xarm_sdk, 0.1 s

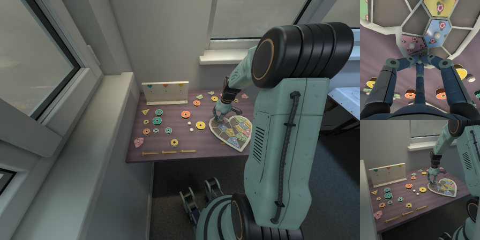R 409 -211 38, 1 0 -100, 1 100 0, 7, tips 0 -12 146, 10 6 146, -10 6 146. Base. Camera 53 184 632, 57 -21 -79, -35 -94 0
arm.set_servo_cartesian([408.6, -211.4, 37.9, -179.8, 0.4, 179.6])
arm.set_gripper_position(44)
arm.move_thumb(0.0, -11.9, 145.9)
arm.move_index(9.6, 5.5, 145.9)
arm.move_middle(-10.4, 6.1, 145.9)
base.move(0.0, 0.0, 0.0)

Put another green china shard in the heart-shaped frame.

arm.set_servo_cartesian([408.6, -211.4, 32.9, -179.8, 0.4, 179.5])
arm.set_gripper_position(0)
arm.move_thumb(0.0, -5.3, 142.6)
arm.move_index(2.4, 1.0, 141.6)
arm.move_middle(-2.3, 0.4, 141.0)
